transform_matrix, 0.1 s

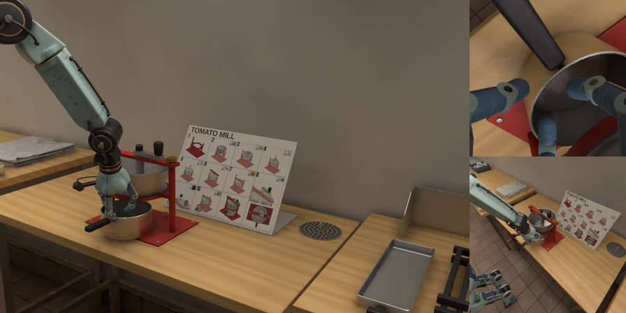R 481 -130 97, 27 17 -95, 85 41 32, 39, tips 0 -27 146, 24 14 146, -24 14 147. Base. Camera -403 -1048 616, 82 50 -27, 52 -85 3
matrix: -0.446 0.854 0.267 0.481 0.894 0.414 0.170 -0.130 0.035 0.315 -0.948 0.097; gripper: 0.039; thumb: 0.000 -0.027 0.146; index: 0.024 0.014 0.146; middle: -0.024 0.014 0.147
base: 0.000 0.000 0.000

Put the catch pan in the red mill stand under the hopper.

matrix: -0.249 0.931 0.269 0.440 0.968 0.232 0.092 -0.115 0.023 0.283 -0.959 0.105; gripper: 0.038; middle: -0.024 0.013 0.147
